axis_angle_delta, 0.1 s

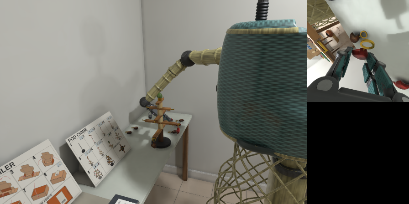R 647 -465 87, -76 -13 -64, 53 -70 -48, 38. Base. Camera 49 1016 803, 41 -85 -33, -91 -42 -4

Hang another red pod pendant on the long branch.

position: 2.4 0.8 0.6; rotation: 0.62 -0.04 0.79 16.0; gripper: 3.6
base: 0.0 0.0 0.0
